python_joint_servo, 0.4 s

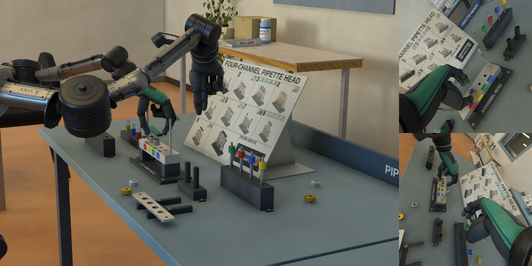R joints 83 41 -49 72 90 -85 -35, 612 -210 220, 1 1 -100, 49 87 1, 33, tips 15 23 124, 24 71 125, 6 71 125, -10 40 66, -22 39 60. L joints 74 28 -63 94 47 -73 33, 590 25 112, 3 1 -100, -91 41 -3, 32, tips 15 -23 124, 24 -70 125, 6 -70 125, -10 -40 66, -21 -39 60. Torso joints 230. Base. Camera -50 -1624 548, 41 88 -24, 91 -42 0
right.servo_j([1.449, 0.718, -0.850, 1.259, 1.574, -1.477, -0.608])
right.gripper.move(0.033)
right.move_thumb(0.015, 0.023, 0.124)
right.move_index(0.024, 0.071, 0.125)
right.move_middle(0.006, 0.071, 0.125)
right.move_ring(-0.010, 0.040, 0.066)
right.move_little(-0.022, 0.039, 0.060)
left.servo_j([1.291, 0.493, -1.103, 1.640, 0.828, -1.280, 0.583])
left.gripper.move(0.032)
left.move_thumb(0.015, -0.023, 0.124)
left.move_index(0.024, -0.070, 0.125)
left.move_middle(0.006, -0.070, 0.125)
left.move_ring(-0.010, -0.040, 0.066)
left.move_little(-0.021, -0.039, 0.060)
torso.move(0.230)
base.move(0.000, 0.000, 0.000)

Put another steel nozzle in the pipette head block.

right.servo_j([1.449, 0.718, -0.850, 1.261, 1.574, -1.477, -0.606])
right.move_thumb(0.014, 0.023, 0.124)
right.move_index(0.024, 0.070, 0.126)
right.move_ring(-0.011, 0.040, 0.066)
right.move_little(-0.021, 0.039, 0.059)
left.servo_j([1.361, 0.536, -1.027, 1.735, 0.905, -1.420, 0.602])
left.move_ring(-0.010, -0.040, 0.065)
left.move_little(-0.021, -0.039, 0.059)
